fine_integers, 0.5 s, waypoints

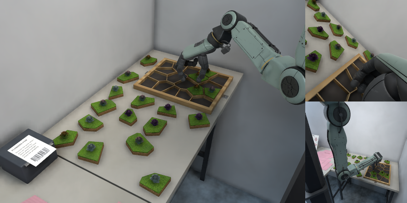R 474 87 88, 0 -1 -100, 64 77 -1, 40, tips 20 27 148, 31 86 150, 8 86 150, -13 49 80. Base. Camera -337 622 671, 73 -33 -59, -40 -92 2
47379,8725,8753,10577,29506,-142,4014,1979,2659,14843,3115,8608,14957,839,8558,14970,-1327,4856,7952,0,0,0

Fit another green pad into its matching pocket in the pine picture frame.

36441,25631,8783,1289,31415,48,4046,1967,2672,14843,3119,8646,14960,842,8550,14974,-1372,4842,7892,-6,0,0
